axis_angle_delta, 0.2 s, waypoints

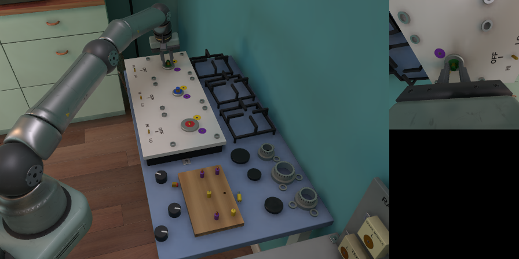R 809 95 85, 17 2 -99, -61 79 -9, 22. Base. Camera -192 -582 854, 63 35 -69, 48 -88 0

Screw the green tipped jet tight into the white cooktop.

position: 0.0 -0.1 0.0; rotation: -0.17 -0.01 0.99 26.1
base: 0.0 0.0 0.0
